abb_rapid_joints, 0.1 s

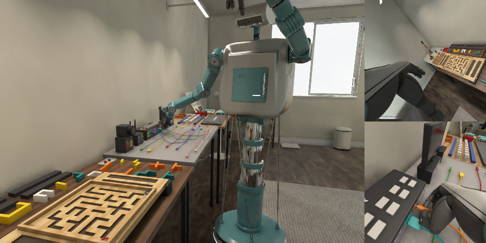R joints -33 31 49 56 20 -47 124, -28 -762 31, 40 -34 -85, -89 -35 -29, 0, tips 15 35 107, 18 56 110, 6 45 62. L joints 107 2 -36 55 37 -113 30, 559 100 687, 0 0 -100, -100 0 0, 96, tips 15 12 123, 21 -106 124, 4 -106 125. Torso joints 469. Base. Camera 1432 473 436, -80 -57 -18, -58 82 0
T_ROB_R: MoveAbsJ [-32.9,31.2,49.2,56.3,19.6,-46.7,124.0], vmax, fine, tool0;
T_ROB_R: g_MoveTo 0.3;
T_ROB_R: Set_thumb [14.7,35.1,107.3];
T_ROB_R: Set_index [18.3,55.7,110.1];
T_ROB_R: Set_middle [6.2,45.2,62.3];
T_ROB_L: MoveAbsJ [106.6,1.7,-35.7,55.3,36.9,-113.3,30.3], vmax, fine, tool0;
T_ROB_L: g_MoveTo 96.0;
T_ROB_L: Set_thumb [15.2,12.0,123.1];
T_ROB_L: Set_index [21.2,-105.7,124.2];
T_ROB_L: Set_middle [4.1,-106.2,125.3];
Set_torso [468.8];
Set_base [0.0,0.0,0.0];

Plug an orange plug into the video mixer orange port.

T_ROB_R: MoveAbsJ [-32.7,30.9,48.9,56.7,18.2,-46.9,124.9], vmax, fine, tool0;
T_ROB_R: g_MoveTo 2.9;
T_ROB_R: Set_thumb [14.7,33.1,107.2];
T_ROB_R: Set_index [18.3,57.8,110.0];
T_ROB_R: Set_middle [6.2,45.2,62.4];
T_ROB_L: MoveAbsJ [106.6,1.7,-35.8,55.2,36.8,-113.3,30.3], vmax, fine, tool0;
Set_base [-0.1,0.1,0.0];
